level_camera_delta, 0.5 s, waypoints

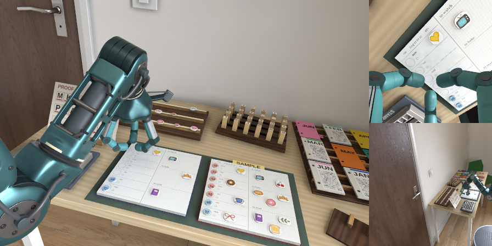R -94 367 481, 0 100 0, 5 0 -100, 21, tips 0 -19 137, 16 9 136, -16 9 136. Base. Camera 410, 4 51 86, 100 -8 0

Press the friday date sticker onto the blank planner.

R543495660501496500501t500500500i500500500m500500500 B500500500
